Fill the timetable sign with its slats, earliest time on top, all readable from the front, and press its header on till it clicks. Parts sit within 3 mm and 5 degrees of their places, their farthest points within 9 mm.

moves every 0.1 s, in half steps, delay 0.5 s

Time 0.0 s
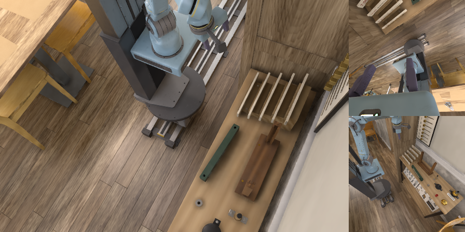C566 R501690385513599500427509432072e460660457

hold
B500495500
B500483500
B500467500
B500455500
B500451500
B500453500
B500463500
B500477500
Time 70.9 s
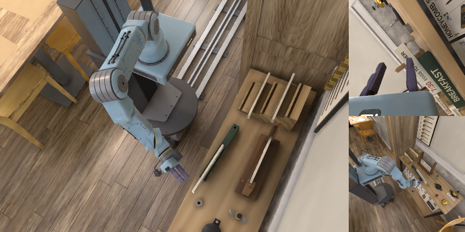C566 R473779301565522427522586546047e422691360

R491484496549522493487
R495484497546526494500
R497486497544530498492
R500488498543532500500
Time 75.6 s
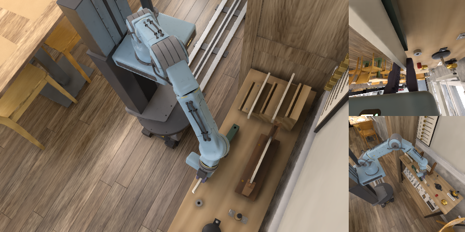C566 R487778298473589462582500443008e473680374

R500486500
R504470501
R516460504e489482510
R529456507502498499500e495482511
R545446508502496499500e505482515
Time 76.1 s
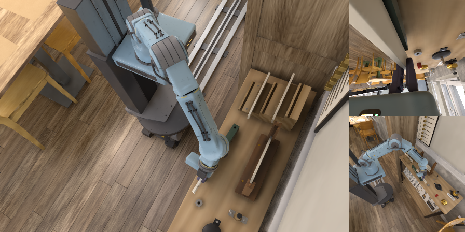C566 R487778298473588462582500443007e472680374

R561436510502496499500
R567434512504496499500
R569430512505494497500
R569430512503494497500
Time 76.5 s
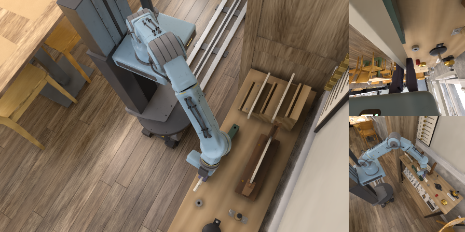C566 R489772299473589462582500443007e471677375

R568432510502496499500
R568432510502496499500
R567432512502494499500
R559440512502494499500
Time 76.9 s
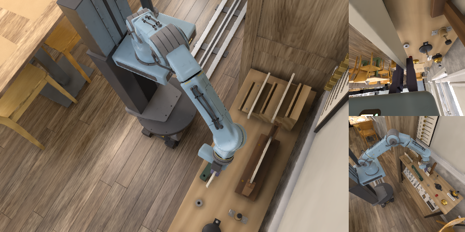C566 R503758301476590464584501446007e473674379

R550452507502496499500
R536464504502498499500
R524476503
R512488501
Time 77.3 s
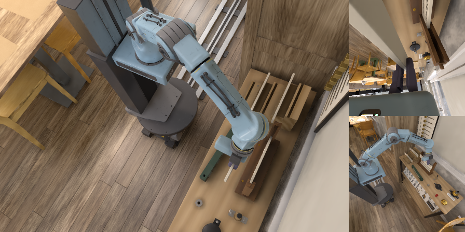C566 R518742303479591464586500449007e479673383

hold
hold
hold
hold
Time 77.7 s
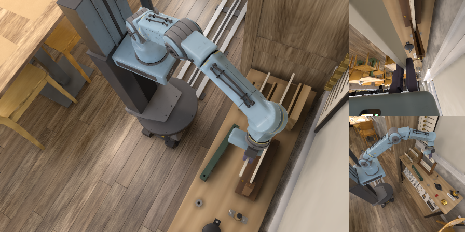C566 R528732305480592466587501451007e484675384

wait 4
R509500496
R519500490500498500500
R528502484
R531504483
R526512487
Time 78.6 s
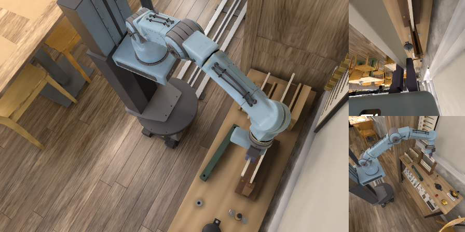C566 R529731305480592466587500451007e485676384

R516520493
R507524496
R503526497
R497520495
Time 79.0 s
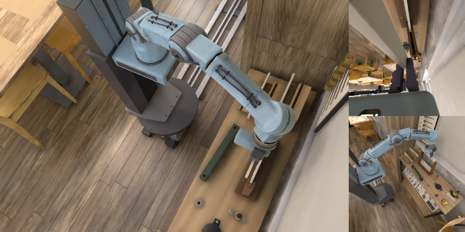C566 R532731303480592465588501452007e489681383

R493514494
R497514495493500503500
R500518498486500507500
R500534500
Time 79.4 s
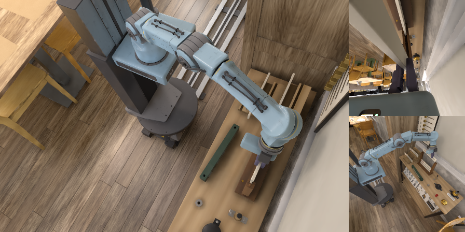C566 R536735301481592465588501452007e492688381

R500552502498500501500e497504495
R500572502e498514489
R501582502e503522488
R502576500
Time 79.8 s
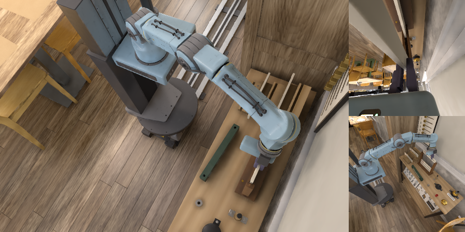C566 R536739301480591464588500452007e492688381

R500560500
R500540500
R500528500500500500512
R502514499
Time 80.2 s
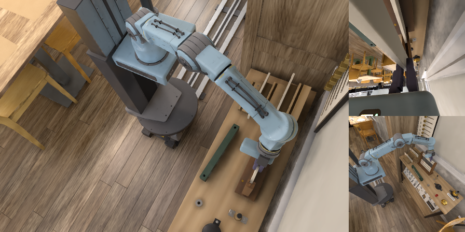C566 R536750301478589459588500452007e493689381

R504504499
hold
hold
hold
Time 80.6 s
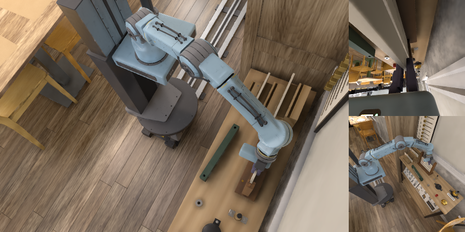C566 R536764301478589460588500452007e494694379

hold
hold
R500482500
R502462500
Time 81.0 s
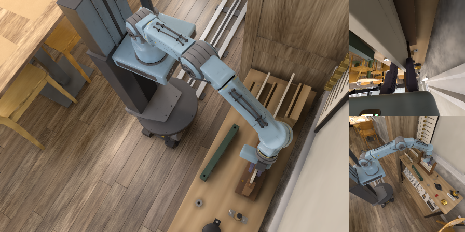C566 R537765301478589459588500452019e495695379

R503436505
R506418512
R509402516
R510396519
R510394521500500502500
R509396525
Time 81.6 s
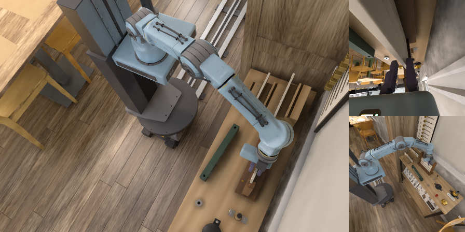C566 R537761301478589459588500452019e494694379

R515412534
R519436543
R526472557498500501500e500462535
R531506571e499458539
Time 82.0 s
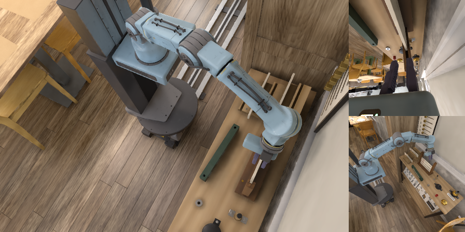C566 R538741304478589459588500452019e494686384

R535534578e504466544
R536552582498500500500e511474542
R536562584
R536560582500500502500
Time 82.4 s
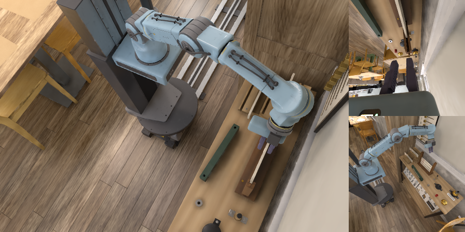C566 R541722311477588459588500452019e495680390

R536562582500500502500
R536562582
R531556577498500500500
R530550566
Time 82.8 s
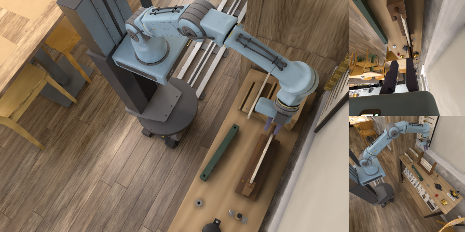C566 R549728328477588458588500452019e496672399

R522536548
R514522530
R505510515
R501504504500500502500
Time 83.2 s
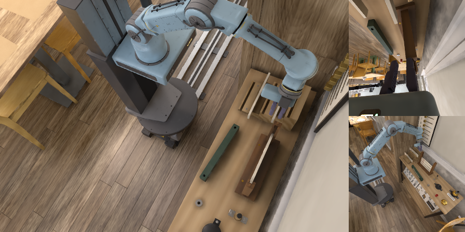C566 R557741346476587457588500452019e501671407

hold
hold
hold
hold
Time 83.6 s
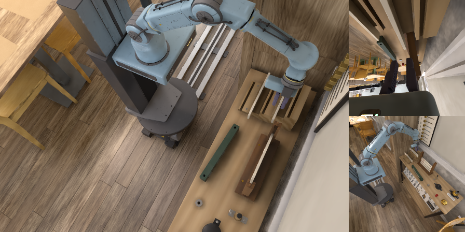C566 R562749357476587456588500452019e506673412

hold
R500500498
hold
hold
hold
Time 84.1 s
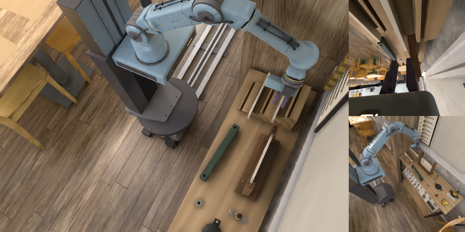C566 R562750358476586456588500452019e506673412

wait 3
R505508505
R509520512e505510495
R513534515
R510544511
R506550508
R501546504
R497534503
R495522505
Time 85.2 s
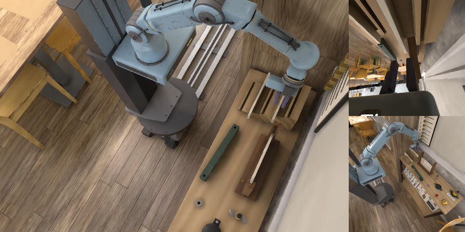C566 R563752359476586456588500452019e507674412

R495510503
R498502500
hold
R500500500500500500481
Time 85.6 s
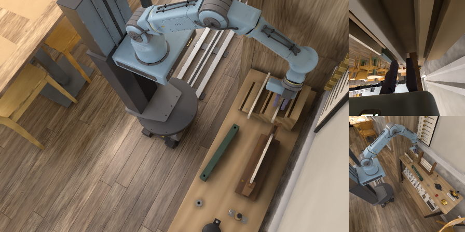C566 R564762361475586456588500452019e510679411

hold
hold
hold
hold
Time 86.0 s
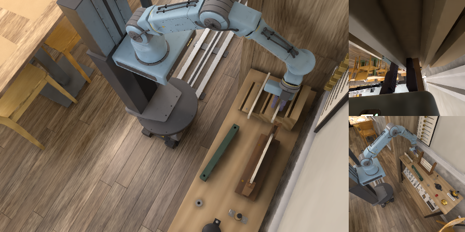C566 R563765361476586456588500452019e510679411

hold
hold
hold
R500484500
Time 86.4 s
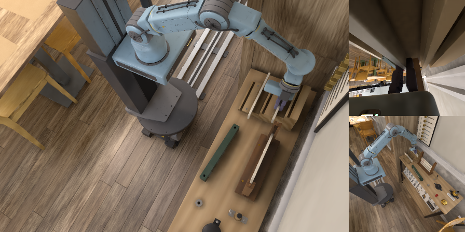C566 R563765361476586456588500452008e510679411

R497470497
R487466487502500499500
R473468473
R457466455
R444462442502500499500
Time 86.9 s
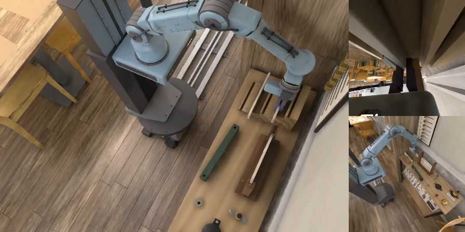C566 R563765361475586456588500452007e510679411

R437458434
R434456431502500499500
R436456430502500499500e448476465
R440454424
